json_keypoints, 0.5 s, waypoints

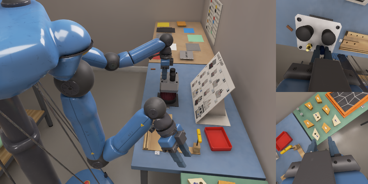R 315 -468 1032, 20 -51 -84, -94 -33 -2, 41. L 674 6 1018, 0 0 -100, -71 -71 0, 17. Base. Camera -72 -723 1650, 48 65 -59, 79 -61 -3
{"right": {"points": [291.5, -406.8, 1132.8, 343.9, -458.3, 1033.2, 286.7, -478.1, 1031.8]}, "left": {"points": [673.9, 6.2, 1138.2, 661.0, -7.4, 1018.2, 687.4, 19.1, 1018.2]}, "base": [0.0, 0.0, 0.000]}

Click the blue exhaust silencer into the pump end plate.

{"right": {"points": [292.9, -406.9, 1132.3, 345.2, -458.4, 1032.6, 287.9, -478.2, 1031.2]}, "left": {"points": [673.2, 6.9, 1120.7, 666.4, -0.5, 1000.7, 680.6, 13.6, 1000.7]}, "base": [-0.1, 0.0, 0.000]}
